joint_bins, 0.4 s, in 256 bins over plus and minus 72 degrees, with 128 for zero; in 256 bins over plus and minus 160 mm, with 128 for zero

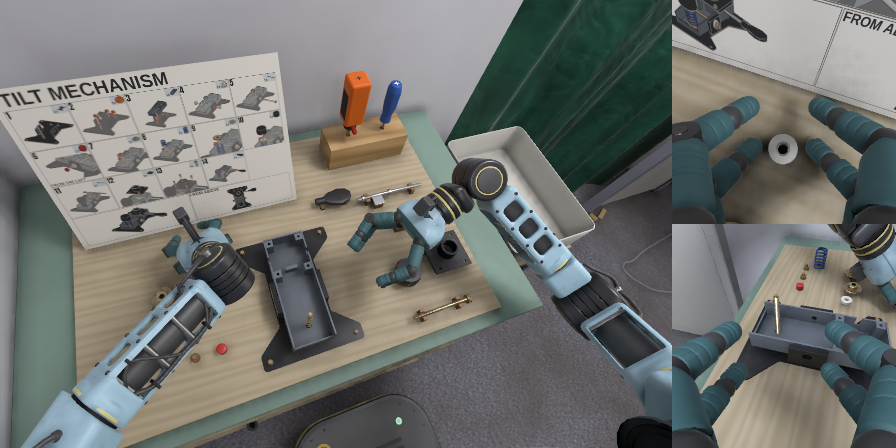R joints 39 29 -32 100 104 -83 33, 430 -5 148, -23 88 -42, 97 26 0, 59, tips 19 -38 131, 19 37 131, -19 38 131, -19 -38 131. L joints 71 53 -86 104 31 -70 172, 607 274 40, 67 23 -71, 33 -94 1, 35, tips 19 25 131, 19 -26 131, -19 -26 131, -19 26 131. Torso joints 596. Base. Camera 253 182 692, 42 -25 -87, -33 -94 11

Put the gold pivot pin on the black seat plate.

123 128 127 125 126 130 121 136 128 128 128 128 128 128 128 128 128 128 128 128 116 125 135 123 120 131 128 80 128 128 128 128 128 128 128 128 128 128 128 128 151 128 128 128
